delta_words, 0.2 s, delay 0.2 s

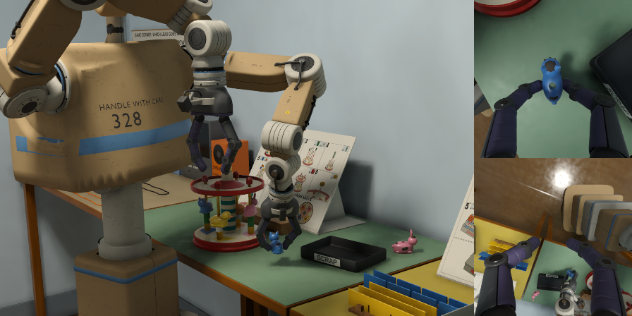R -52 245 1235, 0 100 0, -79 0 62, 37, tips 0 -27 145, 0 27 146. L 81 523 1593, -6 93 36, 99 0 16, 24, tips 0 20 146, 0 -20 146. Base. Camera 1356, -1 18 98, 100 3 0

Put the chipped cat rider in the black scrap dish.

R right 1 tipaway 0 open 1t500500500i500501500 L right 84 up 17 away 32 cw 7 close 15t500490497i500515495 B500500500
